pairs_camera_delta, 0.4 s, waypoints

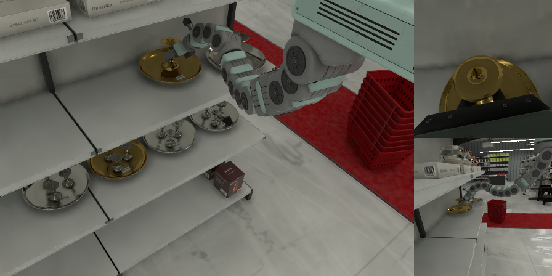R -158 -349 1538, -61 15 78, 64 -48 59, 33. Base. Camera 882, 8 -72 -69

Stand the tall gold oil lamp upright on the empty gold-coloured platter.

position x=-3 y=+13 z=+12 rotation rx=+0.2 ry=+0.0 rz=+0.0 grip=-32 | base forward=+0 left=+0 turn_left=+0.0
